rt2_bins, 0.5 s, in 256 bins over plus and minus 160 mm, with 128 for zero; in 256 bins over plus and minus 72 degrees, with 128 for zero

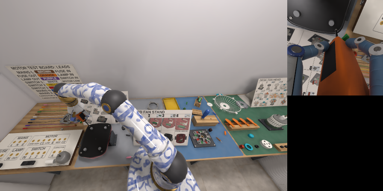R 474 439 1036, 0 4 -100, 44 90 3, 37, tips 0 -21 145, 26 15 145, -26 11 145. Base. Head -15 45. Camera 17 129 1612, 68 -18 -71, -26 -97 0

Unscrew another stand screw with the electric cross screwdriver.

0 128 128 135 128 128 128 215 128 128 128 128 128 128 128 128 128 128 128 128 128 128
